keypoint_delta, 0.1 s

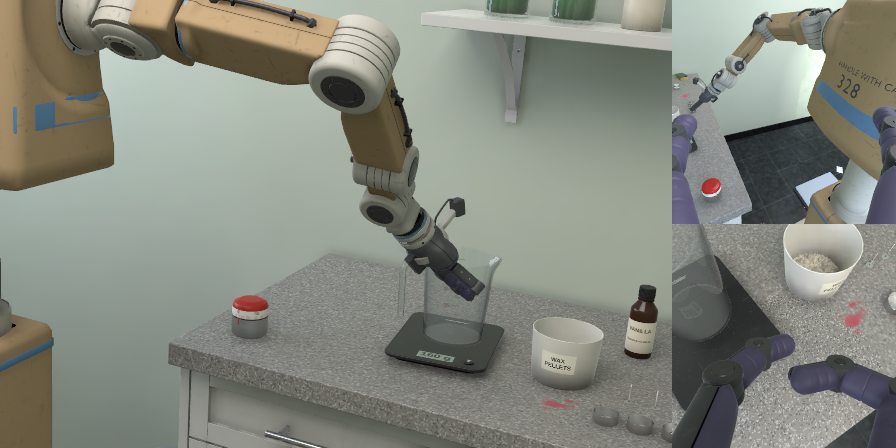R 238 504 1465, 60 71 37, 53 0 -85, 0, tips 0 0 146, 0 11 108. L -438 131 1745, 57 7 -82, -80 -14 -58, 126, tips 0 75 146, 0 -74 147. Camera 1567, 2 27 96, 100 -7 0

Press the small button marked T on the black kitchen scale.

R496477490500501500500501500t500500500i500500500 L500500500500500500500500500
